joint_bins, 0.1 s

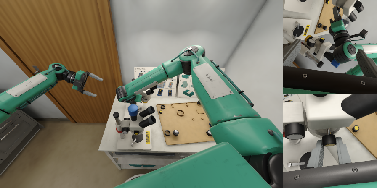R joints 101 18 -122 102 -111 96 128, 601 -168 185, 34 -60 -72, -71 -66 22, 25. L joints 81 37 -78 76 -41 77 -151, 646 97 326, -29 -81 -50, 9 -55 83, 110. Torso joints 714. Base. Camera 136 -24 691, 70 -22 -68, -30 -95 0

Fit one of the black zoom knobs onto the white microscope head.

128 128 128 128 128 128 127 30 128 128 128 128 128 128 128 255 128 128 128 128
